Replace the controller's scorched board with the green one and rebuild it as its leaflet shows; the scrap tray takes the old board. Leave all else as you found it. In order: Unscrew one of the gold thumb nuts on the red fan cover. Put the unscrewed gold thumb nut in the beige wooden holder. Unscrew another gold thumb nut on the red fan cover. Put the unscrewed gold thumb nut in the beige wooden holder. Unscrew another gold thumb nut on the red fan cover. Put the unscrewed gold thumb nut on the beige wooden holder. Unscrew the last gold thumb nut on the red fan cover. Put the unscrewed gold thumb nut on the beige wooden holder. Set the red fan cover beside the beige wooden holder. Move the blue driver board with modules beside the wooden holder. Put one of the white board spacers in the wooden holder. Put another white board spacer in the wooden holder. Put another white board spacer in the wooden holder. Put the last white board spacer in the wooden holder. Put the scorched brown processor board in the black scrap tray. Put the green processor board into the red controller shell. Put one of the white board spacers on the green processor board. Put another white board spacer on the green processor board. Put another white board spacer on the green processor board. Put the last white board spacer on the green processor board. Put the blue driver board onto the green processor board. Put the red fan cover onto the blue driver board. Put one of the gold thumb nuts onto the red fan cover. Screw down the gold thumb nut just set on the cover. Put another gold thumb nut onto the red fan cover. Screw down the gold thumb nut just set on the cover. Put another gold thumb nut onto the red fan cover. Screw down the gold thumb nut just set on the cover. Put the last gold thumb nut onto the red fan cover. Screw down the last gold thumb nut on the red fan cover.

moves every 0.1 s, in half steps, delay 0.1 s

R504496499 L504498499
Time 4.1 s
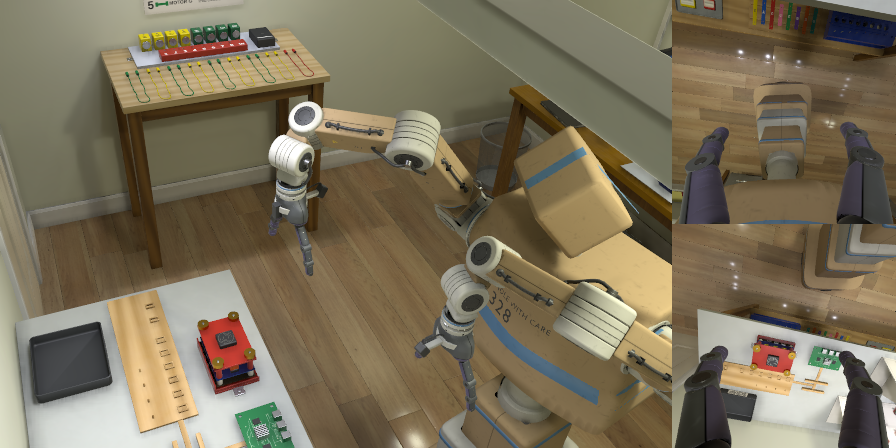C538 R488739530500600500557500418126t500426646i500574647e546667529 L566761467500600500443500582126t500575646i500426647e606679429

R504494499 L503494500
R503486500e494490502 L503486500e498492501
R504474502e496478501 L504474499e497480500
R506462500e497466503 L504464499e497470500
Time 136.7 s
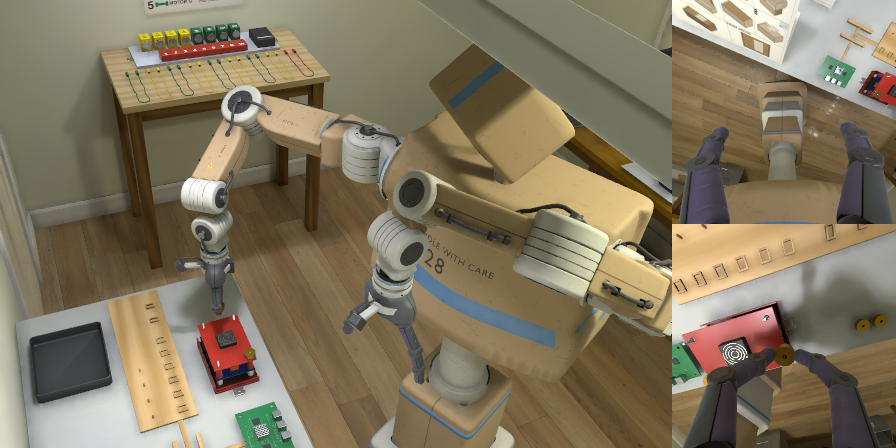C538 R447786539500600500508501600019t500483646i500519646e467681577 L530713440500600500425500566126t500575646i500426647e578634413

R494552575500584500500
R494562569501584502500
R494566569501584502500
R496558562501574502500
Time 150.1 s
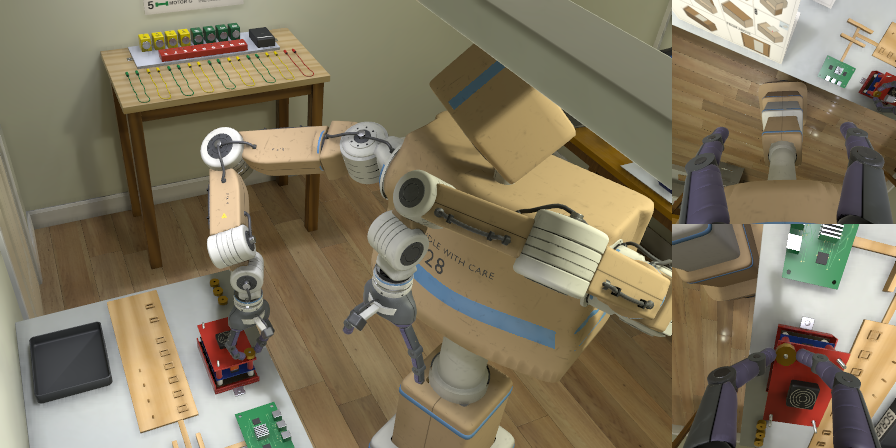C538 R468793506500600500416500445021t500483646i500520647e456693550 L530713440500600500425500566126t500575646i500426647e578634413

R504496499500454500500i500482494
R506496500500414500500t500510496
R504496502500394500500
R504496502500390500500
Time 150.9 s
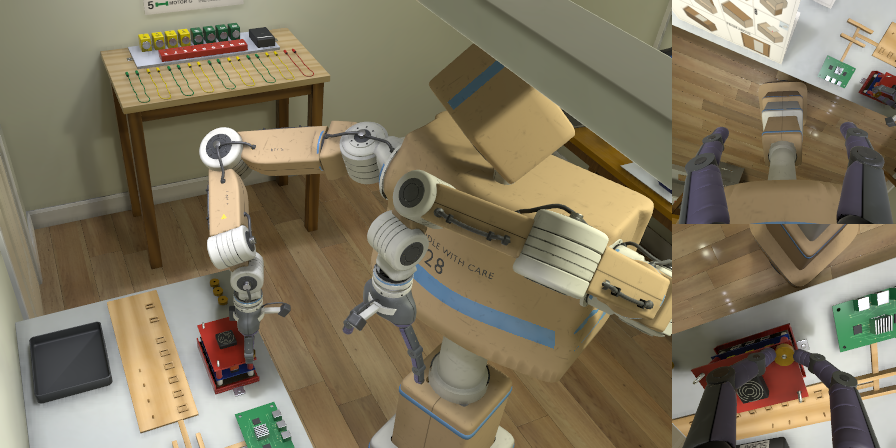C538 R468793506500600500526500404019t500482646i500518646e456692549 L530713440500600500425500566126t500575646i500426647e578634413

R504496499500390500500
R504496499500390500500
R504496499500392500500e498494491
R504496499500392500500
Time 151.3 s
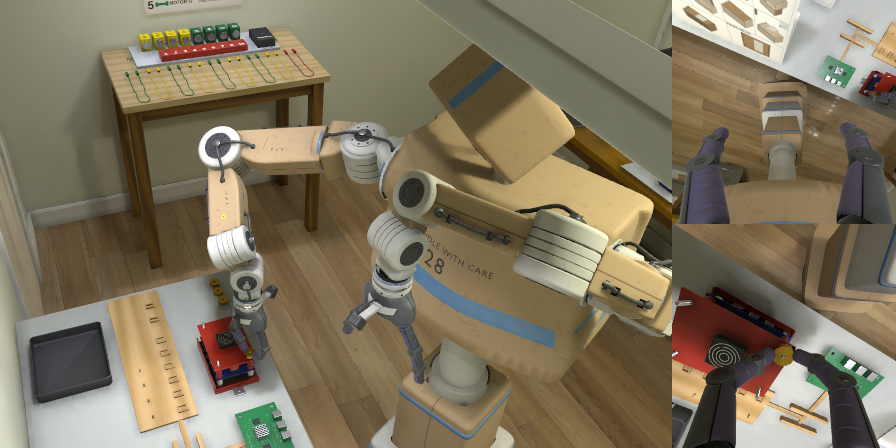C538 R468793506500600500589500455019t500482646i500517646e455691548 L530713440500600500425500566126t500575646i500426647e578634413

R504496499500392500500i500486495
R504498499500390500500
R504496499500390500500e496490493
R504496499500390500500
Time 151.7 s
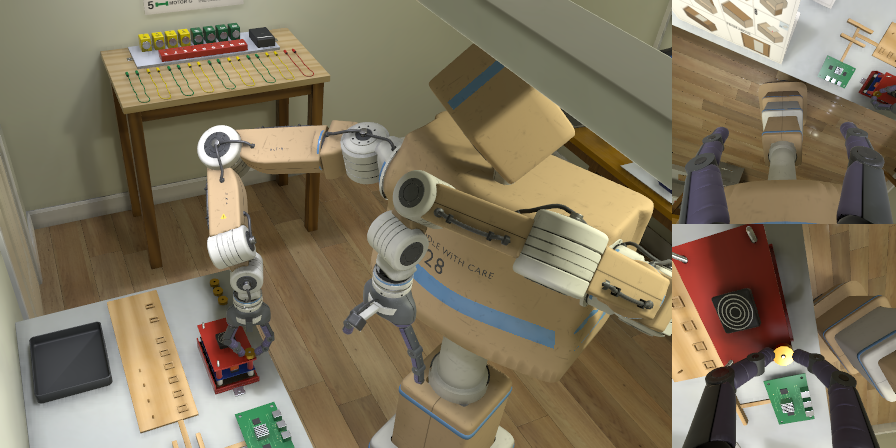C538 R468793506500600500593500536019t500481646i500517646e455690547 L530713440500600500425500566126t500575646i500426647e578634413

R504498499500392500500
R504496499500392500500
R506496500500392500500
R506498500500392500500
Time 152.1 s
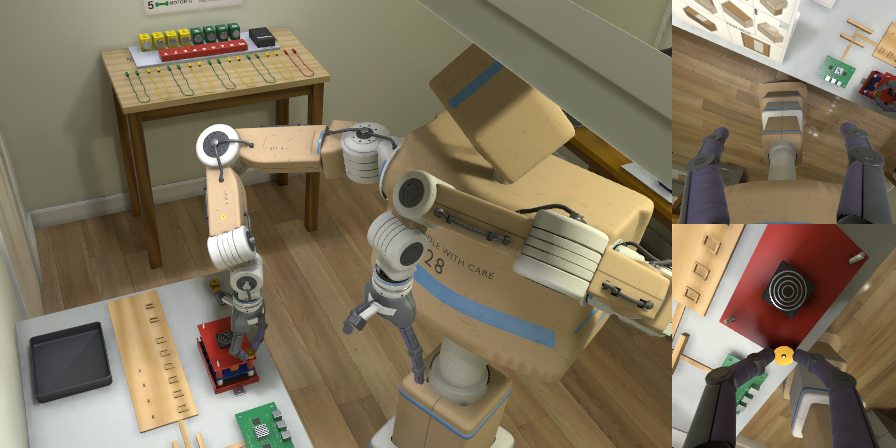C538 R467793506500600500537500593019t500482646i500517646e455689547 L530713440500600500425500566126t500575646i500426647e578634413

R506498500500392500500e496490495
R506496500500392500500
R506496500500392500500
R506498500500390500500
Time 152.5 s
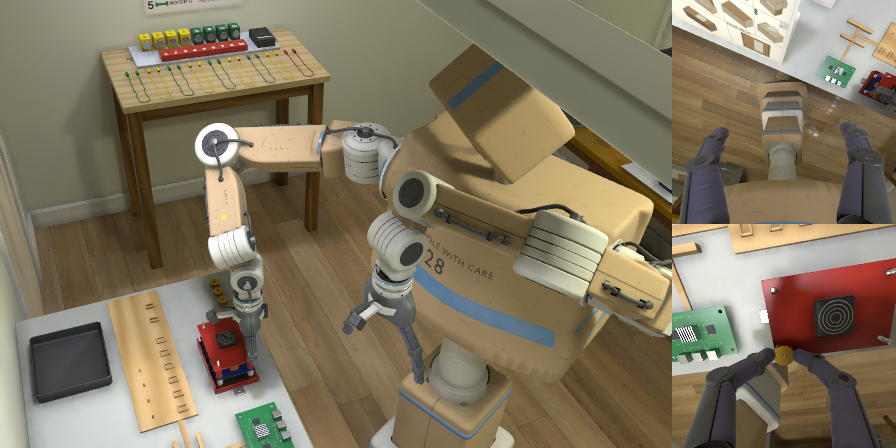C538 R467793506499600500458500591019t500482646i500518647e454688546 L530713440500600500425500566126t500575646i500426647e578634413

R506498500502388499500
R506496500502400499500
R504496502500438500500
hold
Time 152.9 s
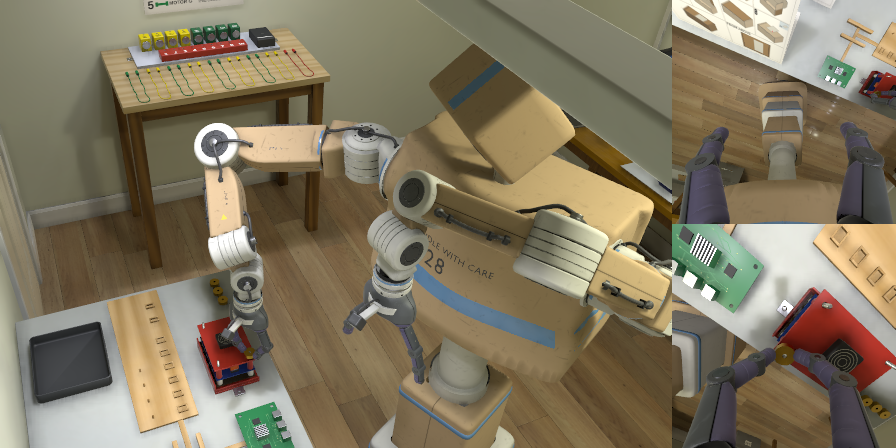C538 R468793506500600500407500536019t500483645i500518647e454687545 L530713440500600500425500566126t500575646i500426647e578634413

hold
R503498500
hold
Rt500508497i500488496
R504498502500504500500t500503499i500496499
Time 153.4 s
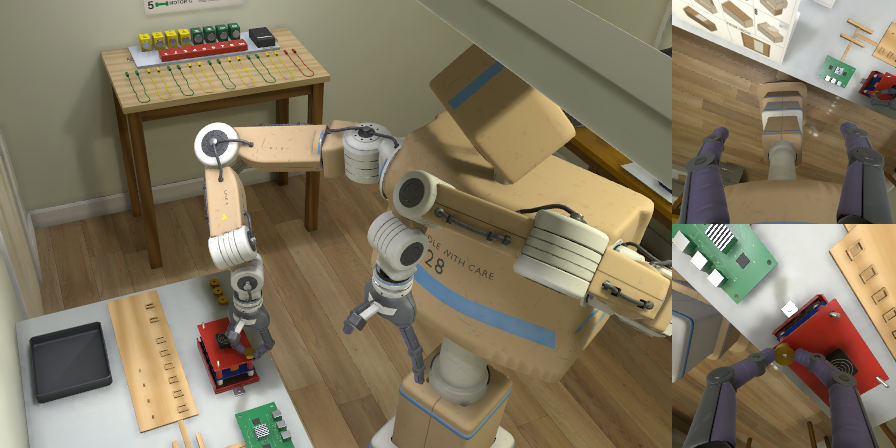C538 R468793506500600500405500533019t500483646i500518647e454687545 L530713440500600500425500566126t500575646i500426647e578634413

R504498502500514500500t500499500i500501500e499496493
R503496500500550500500t500497500i500503500
R503496500500588500500t500495500i500504500
R503498500500604500500
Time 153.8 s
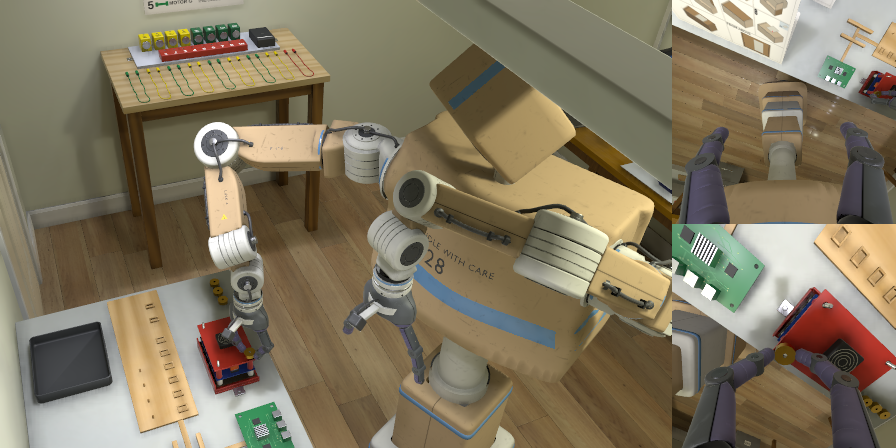C538 R468793506500600500424500564025t500480646i500522647e454687545 L530713440500600500425500566126t500575646i500426647e578634413

R503498500500608500500
R503496500500610500500
R503496500500608500500t500499500e500500503
R503498500500606500500
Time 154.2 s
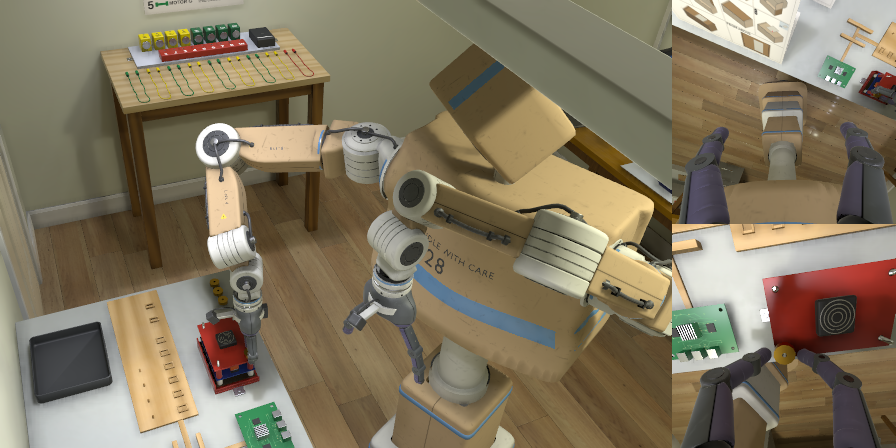C538 R468793506501600500494500600030t500477646i500523647e454689546 L530713440500600500425500566126t500575646i500426647e578634413

R503496500501610502500
R503496500501610502500
R503496500500608500500
R503498500500606500500
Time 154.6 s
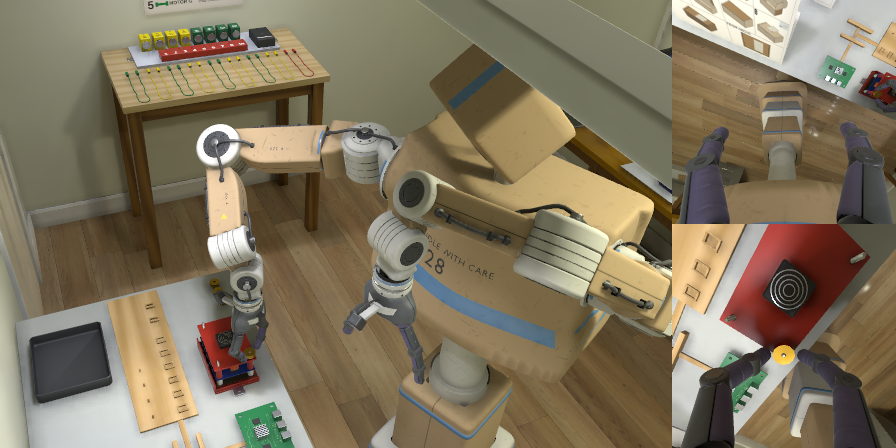C538 R468793506500600500570500571030t500476646i500523647e455690547 L530713440500600500425500566126t500575646i500426647e578634413

R503498500501608502500e499502498
R503498500500608500500
R504496499500610500500
R504496502500608500500
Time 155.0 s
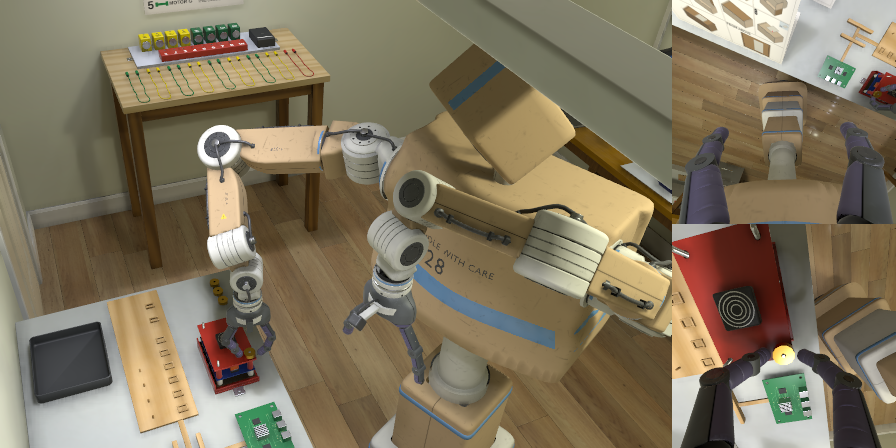C538 R468793506500600500600500497030t500476646i500523647e455691548 L530713440500600500425500566126t500575646i500426647e578634413

R503496500500606500500
R503496500500608500500e500500497
R503498500500608500500
R504498499500608500500
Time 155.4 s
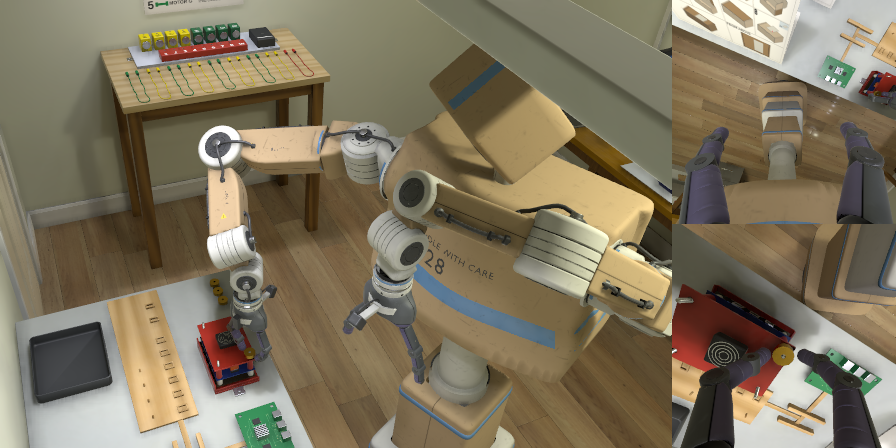C538 R468793506500600500566500425030t500476646i500523647e455692548 L530713440500600500425500566126t500575646i500426647e578634413

R503496500500608500500
R503496500500608500500
R503496500500608500500
R503496500500606500500e500500497
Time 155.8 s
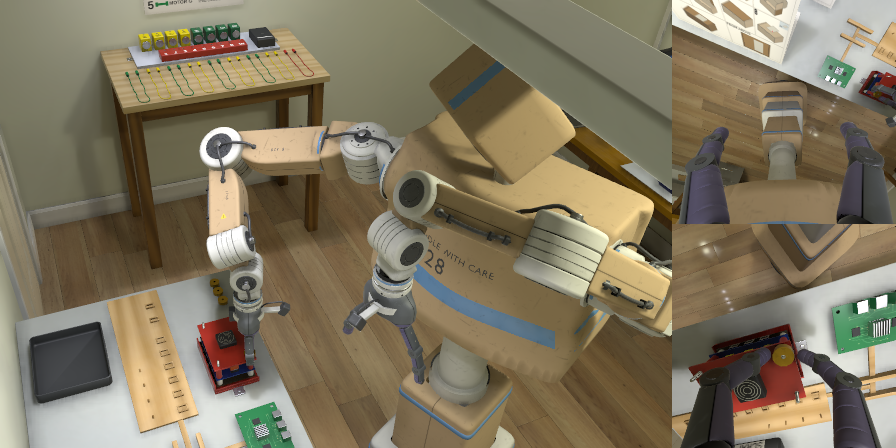C538 R468793506500600500490500400030t500476646i500523647e456693549 L530713440500600500425500566126t500575646i500426647e578634413

R503498500500608500500
R503498500500608500500
R503496500500600500500
R503496500500562500500
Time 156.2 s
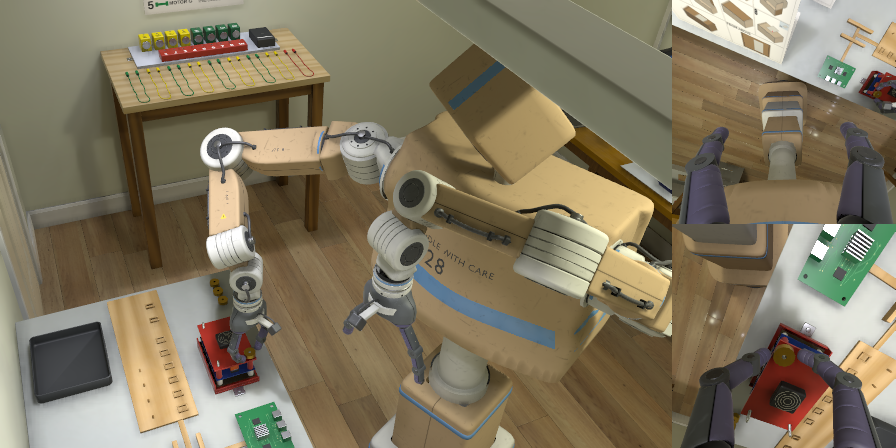C538 R468793506501600500422500438030t500476646i500523647e456694550 L530713440500600500425500566126t500575646i500426647e578634413

hold
R503496500500504500500
hold
hold
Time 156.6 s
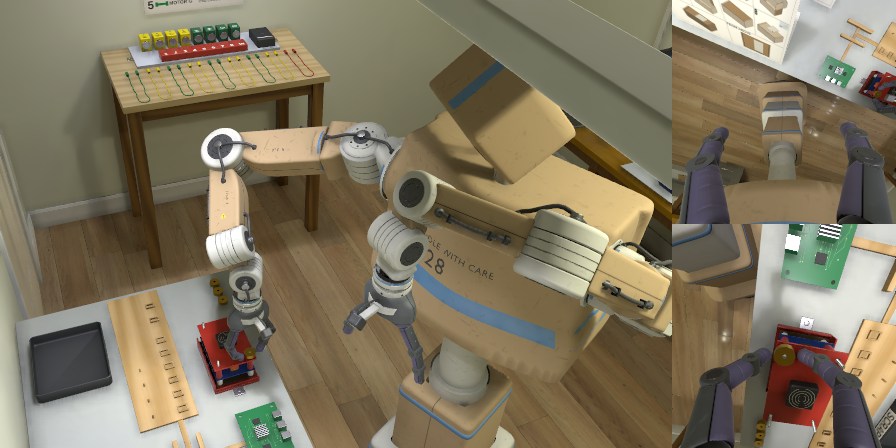C538 R468793506501600500416501446030t500476646i500523647e456694550 L530713440500600500425500566126t500575646i500426647e578634413

Rt500504500i500494499
hold
Ri500494500
Rt500504500i500501500
Rt500504500i500501500
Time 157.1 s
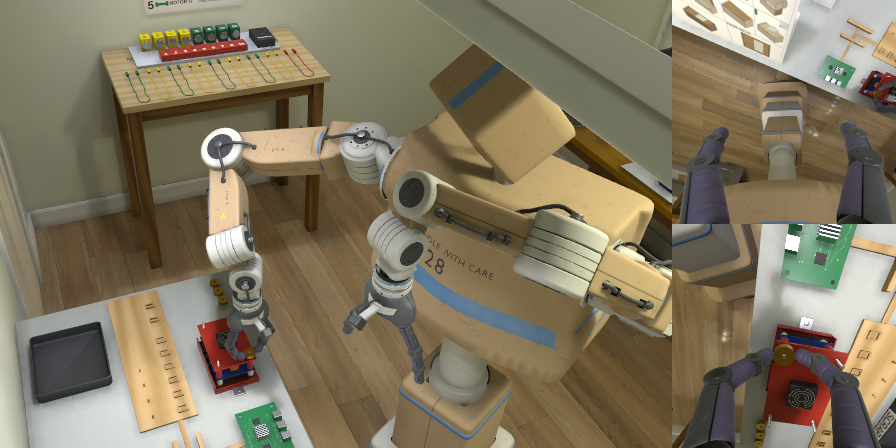C538 R468793506501600500416500446023t500480646i500520647e456694550 L530713440500600500425500566126t500575646i500426647e578634413

R504498502t500502499i500494498
Rt500504498i500487496
Rt500505497i500485495
R503496500501492502500t500506498i500487496
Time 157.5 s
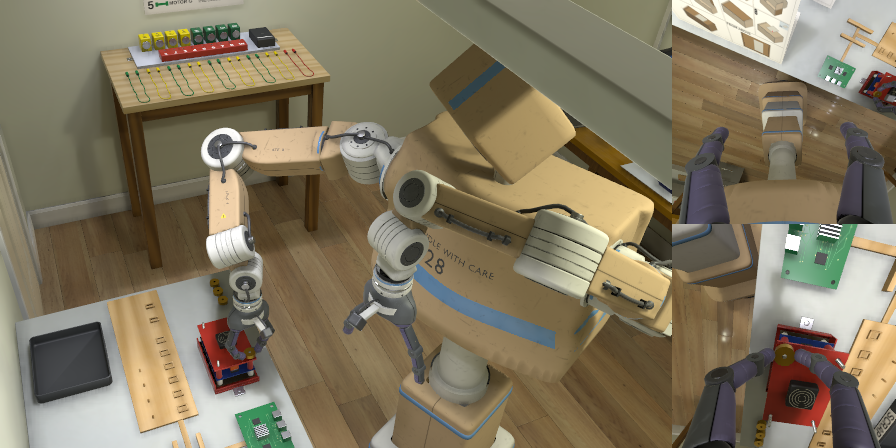C538 R468793506501600500416500446021t500481645i500519646e456694550 L530713440500600500425500566126t500575646i500426647e578634413

R504496502501454502500t500503499i500492498
R504496502500412500500
R504496502500394500500t500504499e498492494
R503498500500390500500t500505499i500490497
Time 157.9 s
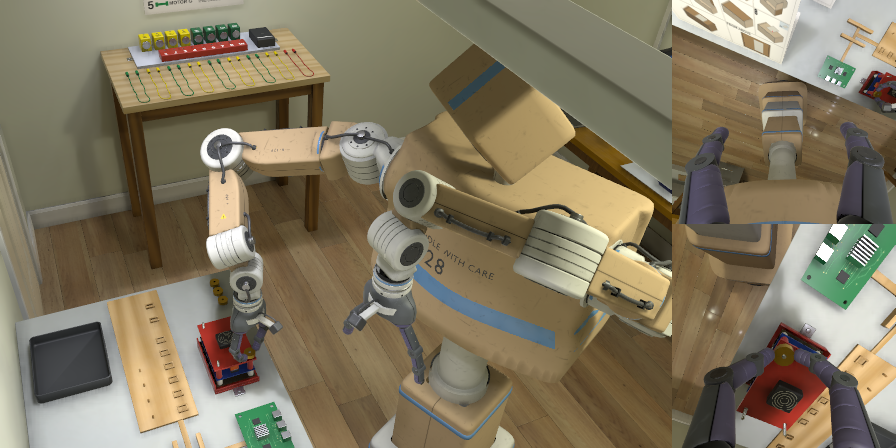C538 R468793506500600500456500410021t500481645i500519647e456693549 L530713440500600500425500566126t500575646i500426647e578634413

R503498500500390500500t500506498i500488496
R503496500500390500500t500508497i500487495
R503496500500390500500t500509497i500485494
R503498500500392500500t500510497i500484494e496492493
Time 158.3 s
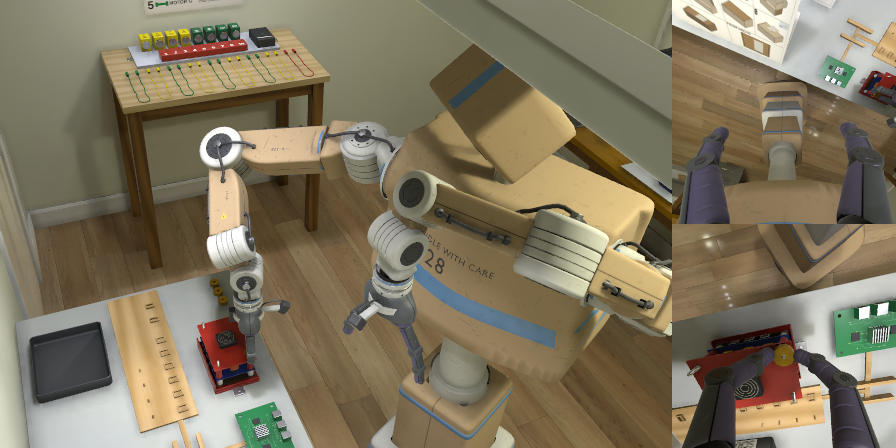C538 R468793506500600500538500407020t500481645i500518646e456693549 L530713440500600500425500566126t500575646i500426647e578634413

R503496500500394500500
R504496499500392500500
R504498499500390500500t500510496
R502496499500390500500
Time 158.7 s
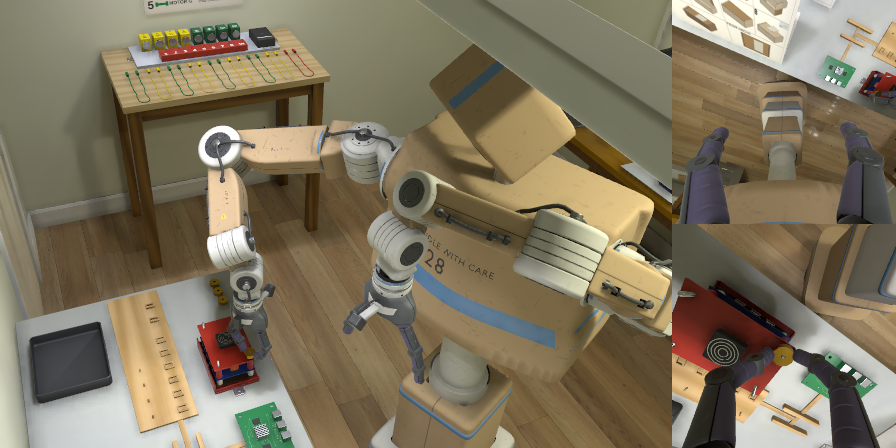C538 R468793506500600500593500464020t500481646i500517646e455691548 L530713440500600500425500566126t500575646i500426647e578634413

R503496497500390500500
R504498499498392501500e498492491
R504496499498392501500
R504496499500392500500
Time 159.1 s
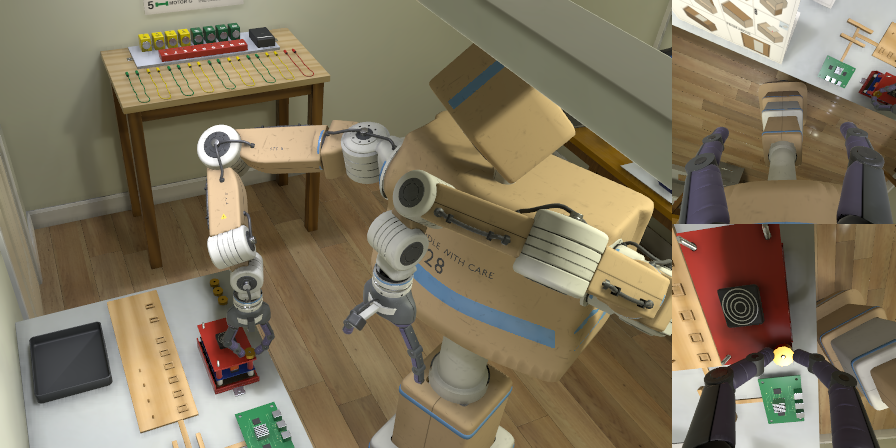C538 R468793506500600500590500544020t500481645i500517646e455690547 L530713440500600500425500566126t500575646i500426647e578634413

R504498499500390500500
R504496499500390500500
R504496499500392500500
R506498498500392500500e496492493
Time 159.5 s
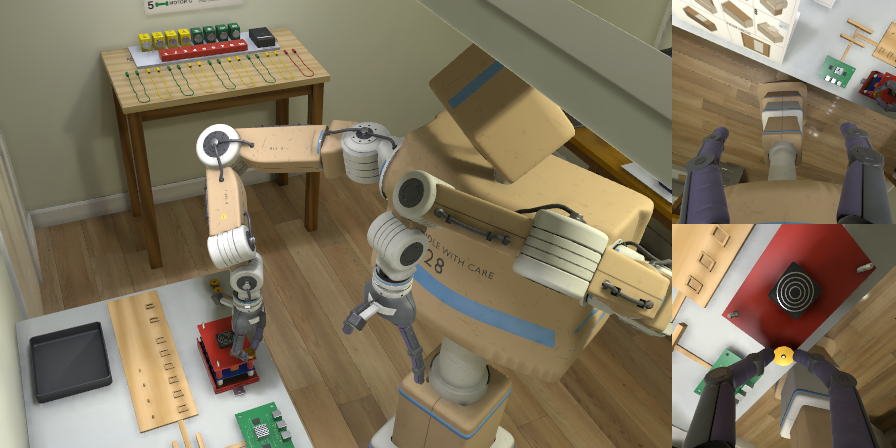C538 R467793506500600500528500596020t500481645i500517646e455689547 L530713440500600500425500566126t500575646i500426647e578634413

R506498498500390500500
R504496499500392500500
R506496500499392498500
R506498500499392498500
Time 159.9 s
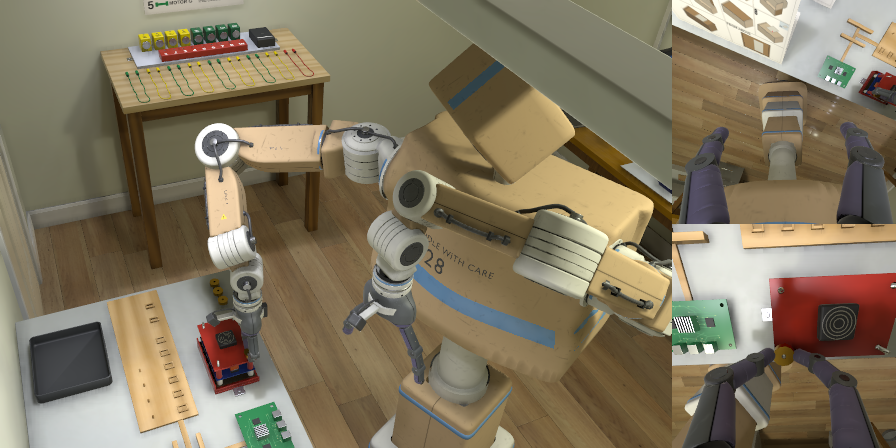C538 R467793506500600500448500586020t500482645i500518646e454688546 L530713440500600500425500566126t500575646i500426647e578634413

R506498500500392500500e496490493
R506496500500398500500
R506496500500436500500
R506498500500478500500
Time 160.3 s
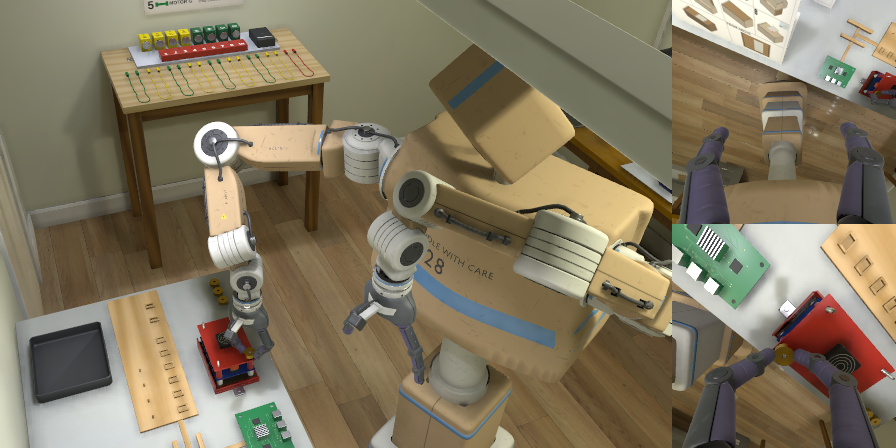C538 R467793506500600500406500534020t500482645i500518646e454687545 L530713440500600500425500566126t500575646i500426647e578634413

hold
hold
R504496502500504500500t500507498i500488496
R504496502500516500500t500502499i500496499
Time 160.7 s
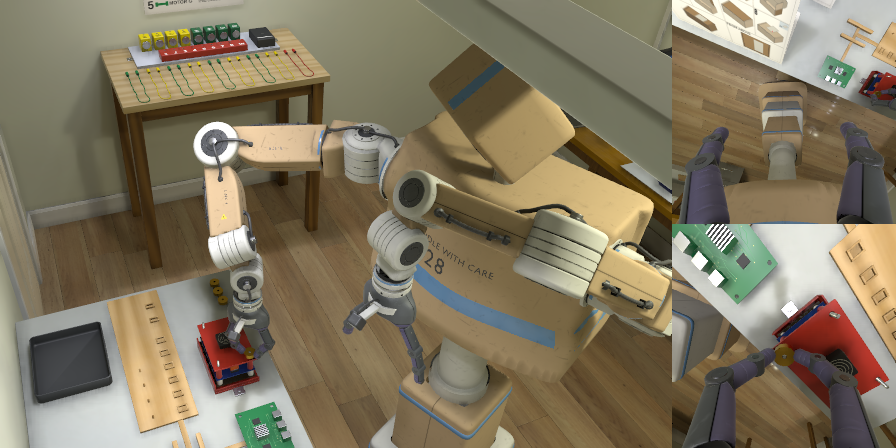C538 R467793506500600500406500533020t500482645i500518646e454687545 L530713440500600500425500566126t500575646i500426647e578634413

R504498502500552500500t500499500i500501500
R504498502500590500500t500497500i500503500
R503498500500608500500t500496500i500503500
R503496500500610500500
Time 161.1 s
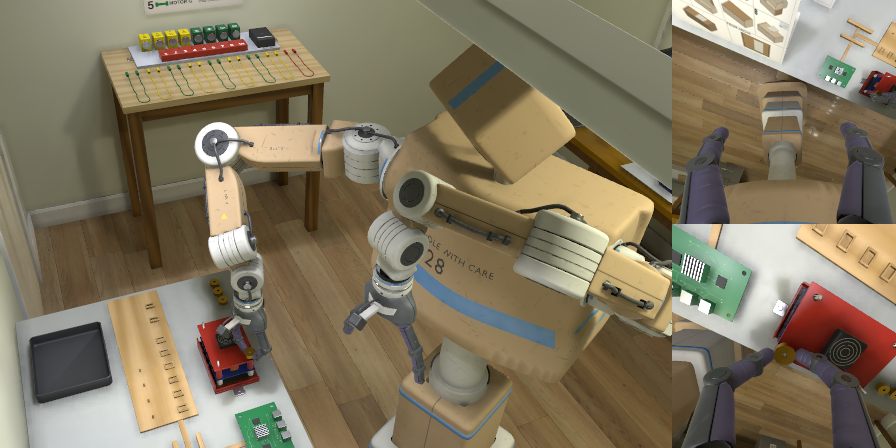C538 R468793506500600500439500579026t500479645i500522647e454688546 L530713440500600500425500566126t500575646i500426647e578634413

R503496500500606500500t500499500e502504499
R503496500500608500500t500499500i500501500
R503498500500608500500t500499501i500501500
R503498500500608500500i500501500
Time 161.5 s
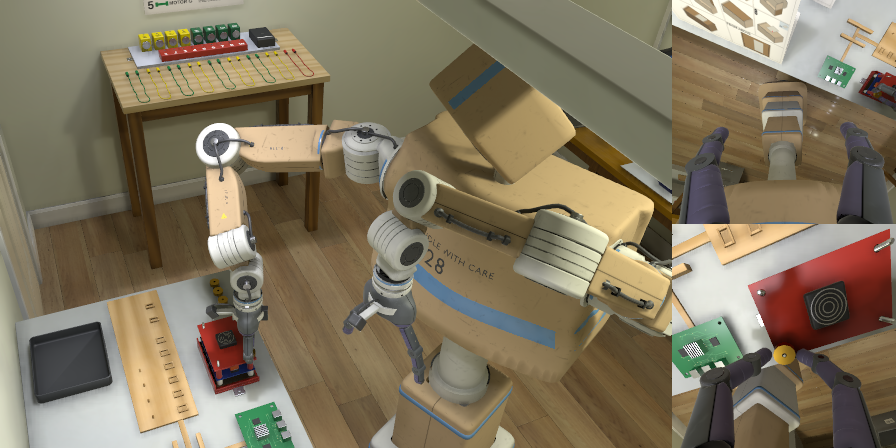C538 R468793506500600500517500599029t500477645i500523647e455689547 L530713440500600500425500566126t500575646i500426647e578634413

R503496500500606500500t500499501
R503496500500606500500e500500494
R503496500501606502500
R504496499500606500500
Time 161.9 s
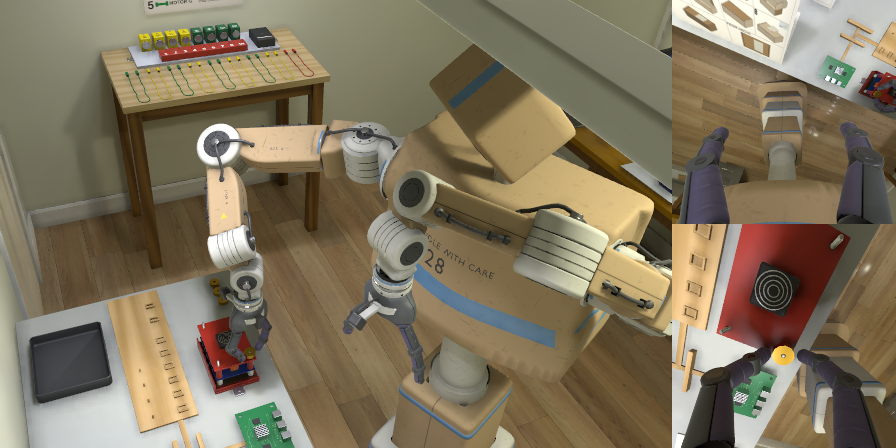C538 R468793506500600500583500556030t500476646i500523647e455690547 L530713440500600500425500566126t500575646i500426647e578634413

R504498499500608500500
R503498500500610500500
R503496500500606500500
R503496500500608500500
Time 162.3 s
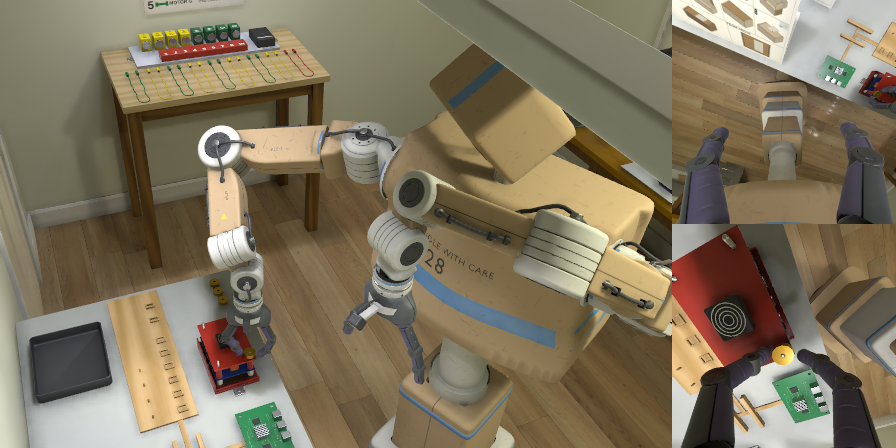C538 R468793506500600500597500476030t500476646i500523647e455691548 L530713440500600500425500566126t500575646i500426647e578634413

R503498500500606500500e499498498
R503498500500610500500
R503496500500610500500
R503496500500610500500
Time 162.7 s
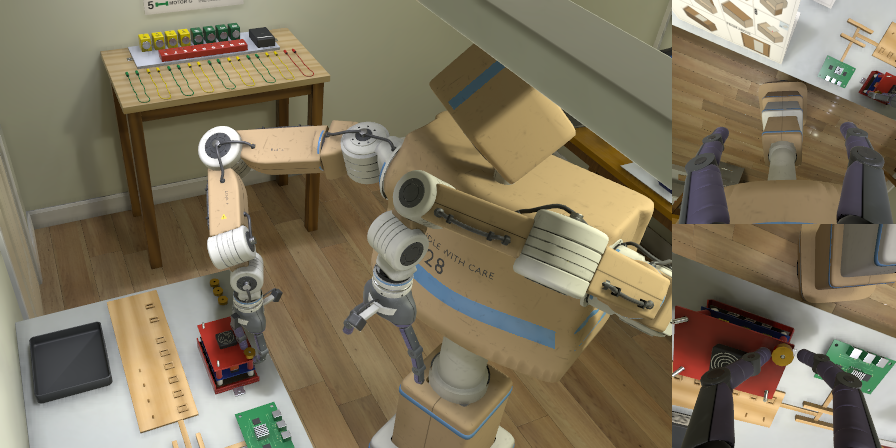C538 R468793506500600500550500413030t500476646i500523647e455692548 L530713440500600500425500566126t500575646i500426647e578634413

R503496500500608500500
R503496500500606500500
R504498502500608500500
R503498500500610500500
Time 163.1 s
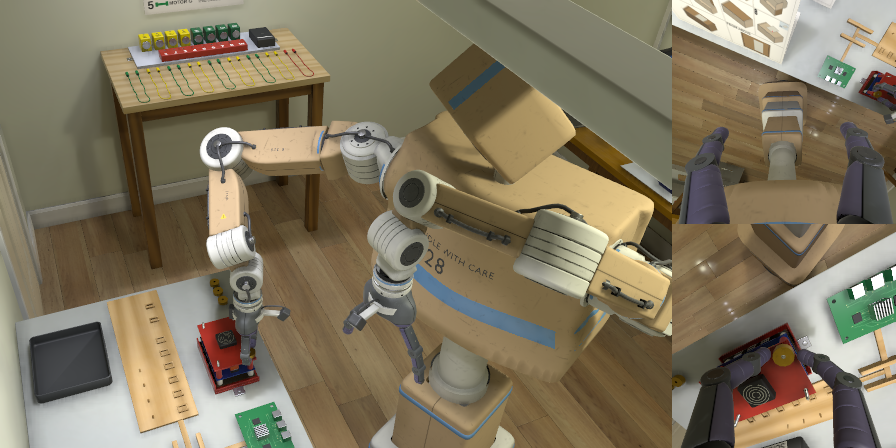C538 R468793506500600500470500405030t500476646i500523647e456694549 L530713440500600500425500566126t500575646i500426647e578634413

R503496500500608500500e500500497
R503496500500600500500
R503496500500562500500
R503498500500522500500
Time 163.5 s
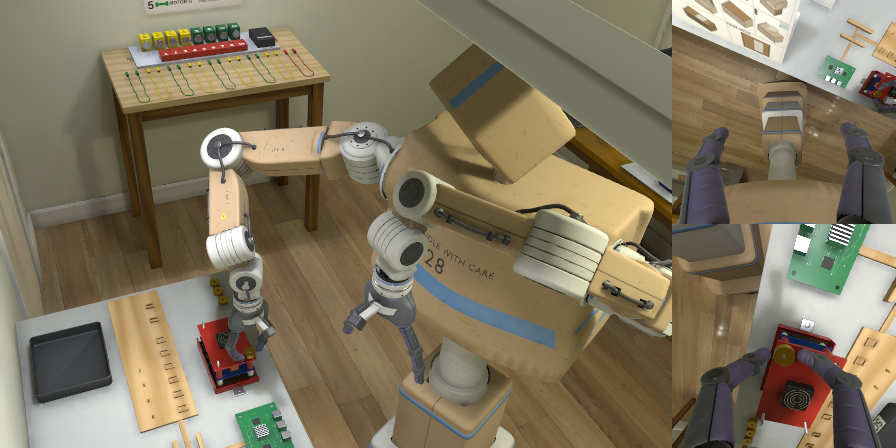C538 R468793506501600500417501444030t500476646i500523647e456694550 L530713440500600500425500566126t500575646i500426647e578634413

hold
R503496500
Rt500506500i500495500
hold
Rt500506500i500495500
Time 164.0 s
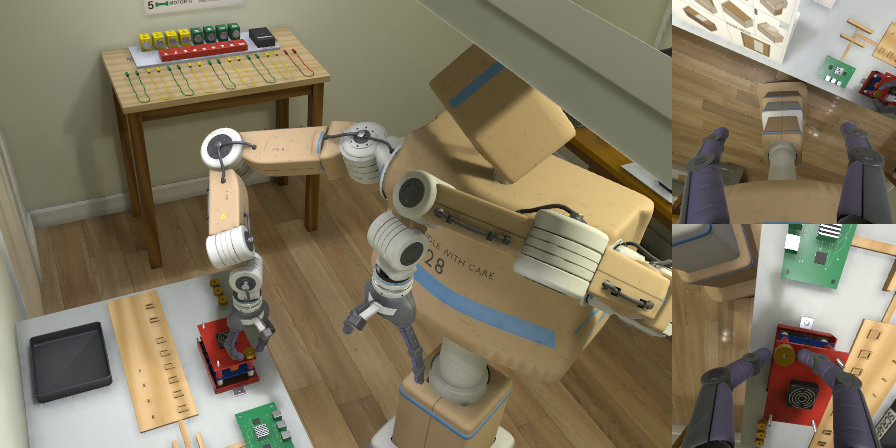C538 R468793506501600500416501446025t500479646i500521647e456694550 L530713440500600500425500566126t500575646i500426647e578634413

Rt500501499i500498499
Rt500505498i500492497
Rt500509496i500486495
R503498500500492500500t500512496i500483494
R503496500500454500500
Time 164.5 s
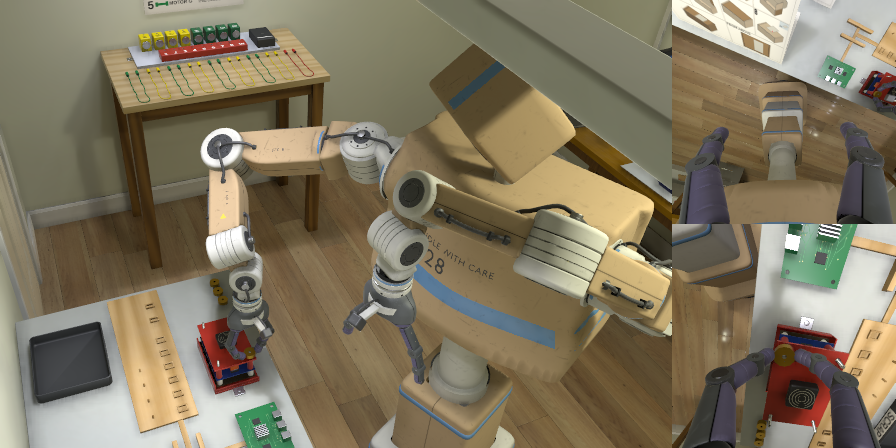C538 R468793506501600500417501444021t500482646i500519646e456694550 L530713440500600500425500566126t500575646i500426647e578634413

R503496500500412500500
R503496500498394501500
R503496500498392501500e498492494
R503496500500392500500
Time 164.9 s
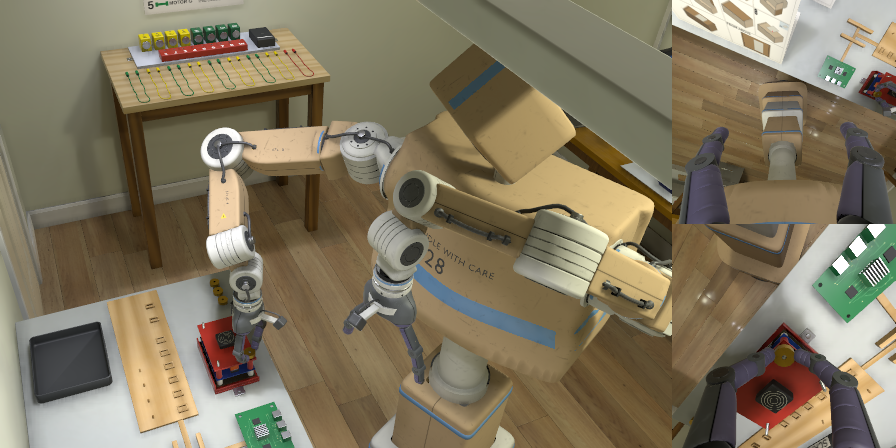C538 R468793506500600500475500403020t500482646i500519646e456693549 L530713440500600500425500566126t500575646i500426647e578634413

R503496500501390502500
R502496499500390500500
R502496499500392500500
R504496499500390500500
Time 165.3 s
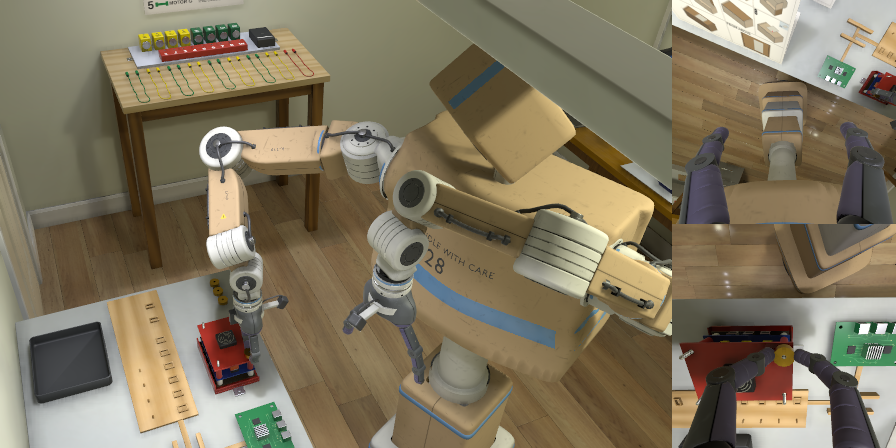C538 R468793506500600500555500416020t500482646i500519646e456692549 L530713440500600500425500566126t500575646i500426647e578634413

R504496499500390500500e496492493
R503496497500392500500
R503496497500390500500
R504496499500390500500
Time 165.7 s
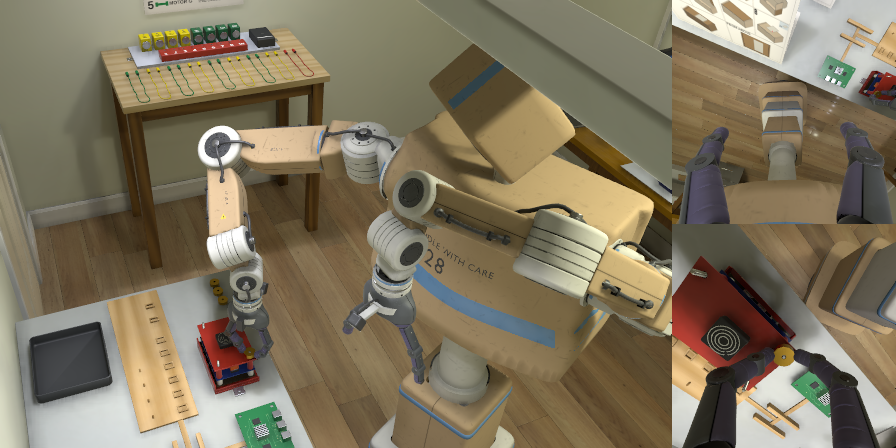C538 R467793506500600501599500484020t500482646i500518646e455691548 L530713440500600500425500566126t500575646i500426647e578634413

R504496499500392500500
R504496499500392500500e496490495
R506496498499390498500
R506496498499390498500
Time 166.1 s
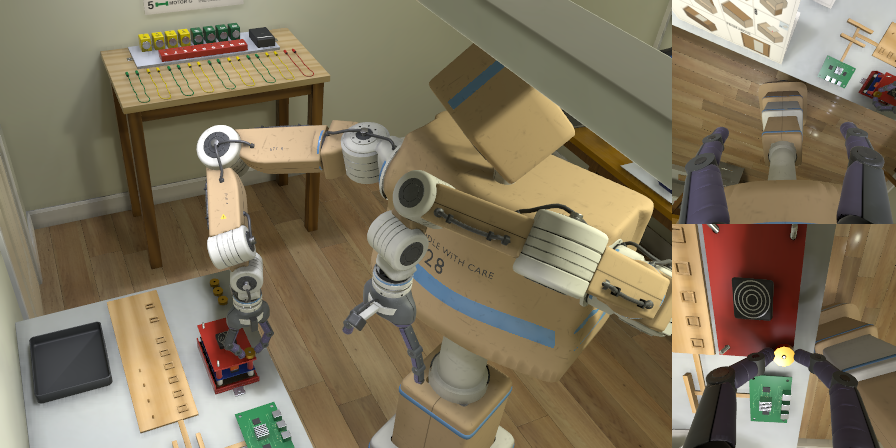C538 R467793506500600500578500562020t500482646i500518646e455690547 L530713440500600500425500566126t500575646i500426647e578634413

R506496500500392500500
R506496500500392500500
R506496500500390500500e498492494
R506496500500390500500
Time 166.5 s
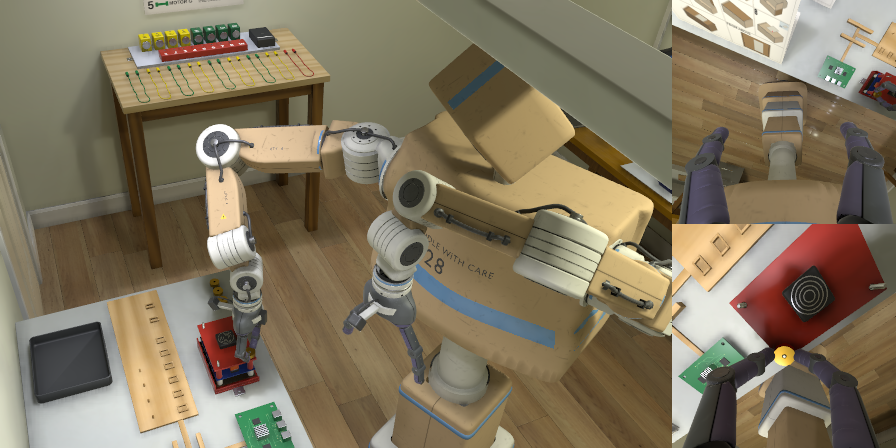C538 R467793506500600500507500600020t500482646i500518646e454689546 L530713440500600500425500566126t500575646i500426647e578634413

R506496500500392500500
R506496500500390500500
R504496502500392500500
R504496502500390500500e498490494
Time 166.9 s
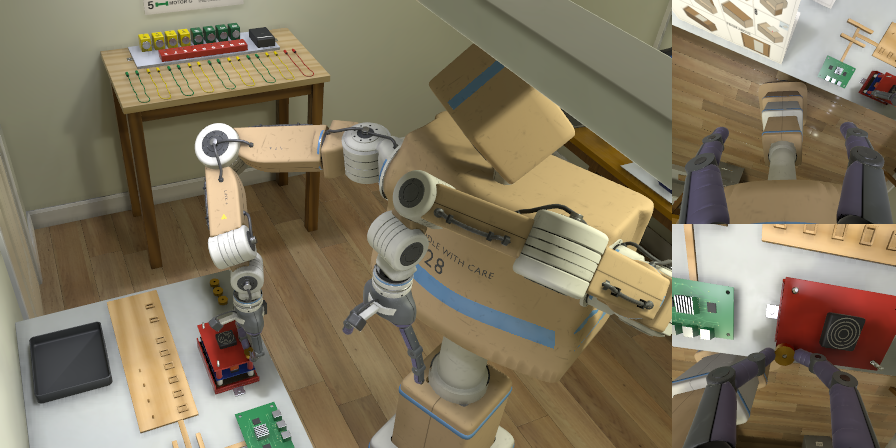C538 R468793506500600500431500573020t500482646i500519646e454688546 L530713440500600500425500566126t500575646i500426647e578634413

R504496502500400500500
R503496500500436500500
hold
Rt500509496i500487495
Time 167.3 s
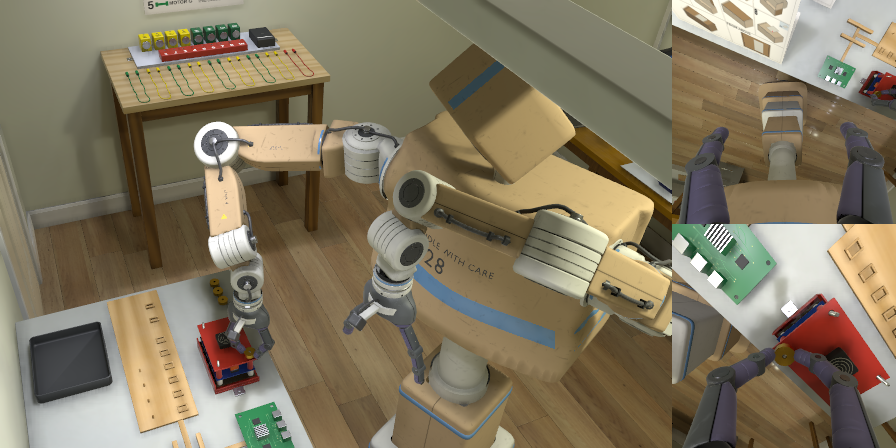C538 R468793506500600500405500533020t500482646i500519646e454687545 L530713440500600500425500566126t500575646i500426647e578634413

R504496502500500500500t500506498i500492497
Rt500505498i500493498
R503496500t500503499i500495499
R503496500500504500500t500501500i500498500
R503496500500516500500t500499500i500501500
R503496500500552500500t500497500i500502500
